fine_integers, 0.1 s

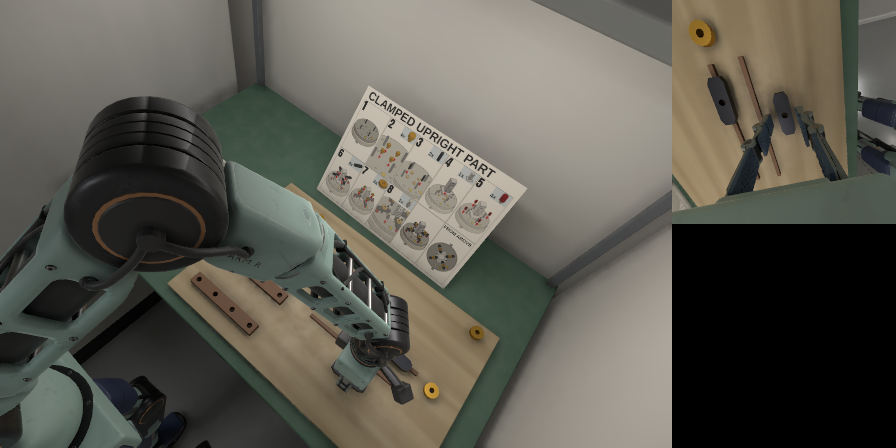R 409 -282 53, 0 0 -100, -100 -5 0, 41. Base. Camera 203 -291 821, 48 27 -83, 64 -76 12
40867,-28221,5270,22757,-21635,79,4083,0,0,0

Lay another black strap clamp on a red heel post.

40764,-28238,4019,22758,-21635,88,4083,5,2,0
